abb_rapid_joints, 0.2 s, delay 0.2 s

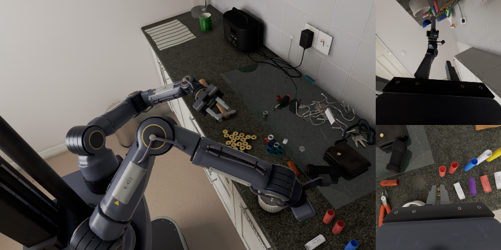R joints -32 62 -78 81 65 46 140, 645 -328 83, 48 -11 -87, -21 -98 1, 8. L joints 48 92 99 90 143 -46 90, 555 37 210, 16 -99 5, 86 17 48, 36. Torso joints 528. Camera 307 -559 844, 13 68 -72, 92 -35 -17
T_ROB_R: MoveAbsJ [-31.6,61.7,-78.4,80.8,64.8,45.7,139.7], vmax, fine, tool0;
T_ROB_R: g_MoveTo 8.4;
T_ROB_L: MoveAbsJ [47.8,91.7,99.4,90.3,143.0,-45.9,89.9], vmax, fine, tool0;
T_ROB_L: g_MoveTo 36.4;
Set_torso [527.5];

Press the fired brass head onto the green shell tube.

T_ROB_R: MoveAbsJ [-31.2,62.0,-77.7,81.1,65.3,45.0,139.1], vmax, fine, tool0;
T_ROB_R: g_MoveTo 9.2;
